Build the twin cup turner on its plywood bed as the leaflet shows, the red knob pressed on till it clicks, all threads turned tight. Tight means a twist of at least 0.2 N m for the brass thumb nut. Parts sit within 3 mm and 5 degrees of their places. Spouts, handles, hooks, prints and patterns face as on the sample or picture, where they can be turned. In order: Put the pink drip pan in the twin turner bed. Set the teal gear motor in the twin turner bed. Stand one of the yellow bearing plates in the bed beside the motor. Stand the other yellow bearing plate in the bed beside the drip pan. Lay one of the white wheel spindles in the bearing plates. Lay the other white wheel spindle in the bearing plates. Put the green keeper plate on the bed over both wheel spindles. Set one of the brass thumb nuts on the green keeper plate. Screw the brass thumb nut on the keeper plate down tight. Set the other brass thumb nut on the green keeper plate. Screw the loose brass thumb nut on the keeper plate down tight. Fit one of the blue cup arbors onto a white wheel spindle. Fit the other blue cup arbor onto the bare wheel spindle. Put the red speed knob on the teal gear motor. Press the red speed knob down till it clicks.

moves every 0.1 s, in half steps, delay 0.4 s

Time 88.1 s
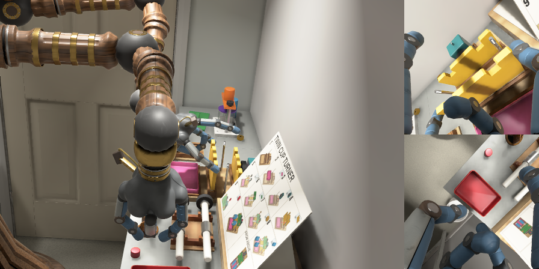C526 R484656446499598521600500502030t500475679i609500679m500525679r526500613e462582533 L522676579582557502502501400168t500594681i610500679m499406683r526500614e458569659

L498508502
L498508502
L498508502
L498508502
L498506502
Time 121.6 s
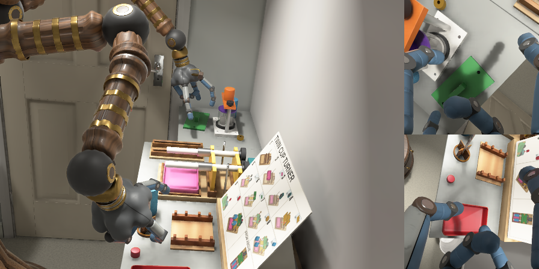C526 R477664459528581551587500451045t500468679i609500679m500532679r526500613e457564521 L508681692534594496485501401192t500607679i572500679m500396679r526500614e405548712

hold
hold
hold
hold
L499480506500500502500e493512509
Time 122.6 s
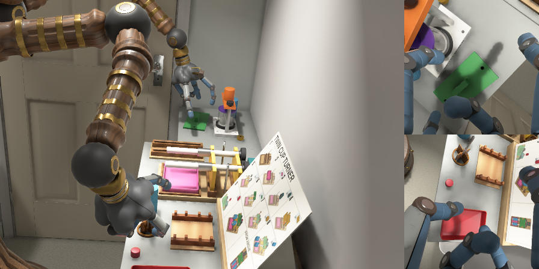C526 R478663463528582550587500451045t500468679i609500679m500532679r526500613e457564522 L508680696533594495485500401192t500607679i572500679m500396679r526500614e403549714

L505538535501500508500
L502532516501500504500
L497518506
hold
hold
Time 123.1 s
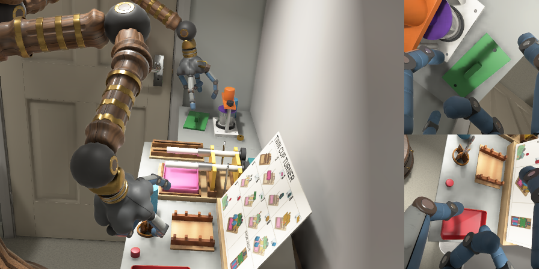C526 R478663463528582550587500451045t500468679i609500679m500532679r526500613e457564522 L510679710522598496486499401192t500607679i572500679m500396679r526500614e401564720

L498498498
hold
R498500498
L499496496
L499496492
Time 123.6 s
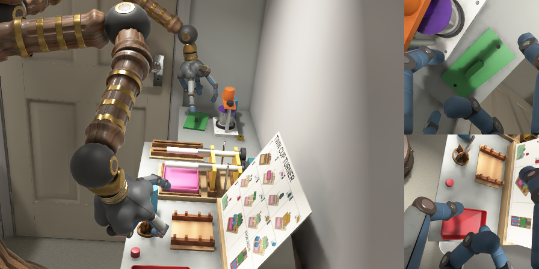C526 R478663463528582550587500451045t500468679i609500679m500532679r526500613e458564522 L510682711521598497486500401192t500607679i572500679m500396679r526500614e401566720

hold
hold
hold
L500520498
L503542496
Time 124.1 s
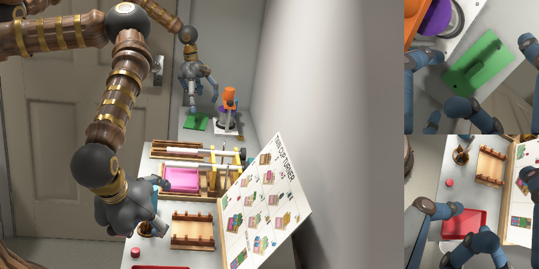C526 R478663463528582550587500451045t500468679i609500679m500532679r526500613e458564522 L510682711521598497486500401192t500607679i572500679m500396679r526500614e402566720

L505556495
L507556497502500500500
L502548498
L500536498
L498518498
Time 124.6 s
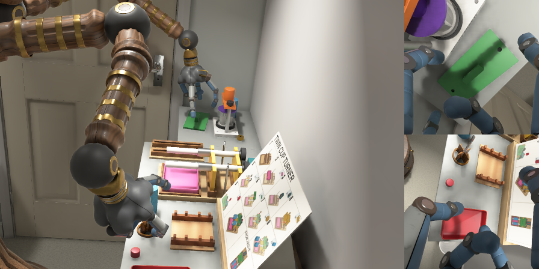C526 R478663463528582550587500451045t500468679i609500679m500532679r526500613e458564522 L511689710521598497486500401192t500607679i572500679m500396679r526500614e403569720

L498504498500500500500
L498496498
hold
hold
hold
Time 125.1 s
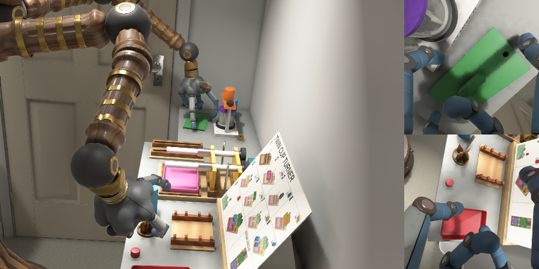C526 R478663463528582550587500451045t500468679i609500679m500532679r526500613e458564522 L512699710520598497486500401192t500607679i572500679m500396679r526500614e407577719

hold
L496496499
hold
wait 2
Lt500480504i486500500m500512503
Lt500467506m500518504
